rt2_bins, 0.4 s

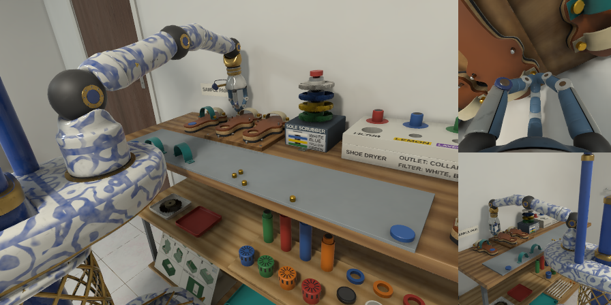R 713 118 72, 6 1 -100, 87 50 6, 0, tips 0 -4 143, 5 5 147, -5 5 147. Base. Camera -158 -640 370, 66 64 -40, 66 -74 -10

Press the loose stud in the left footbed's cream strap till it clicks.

0 128 128 130 128 128 128 156 128 131 124 124 126 120 132 126 119 128 128 128
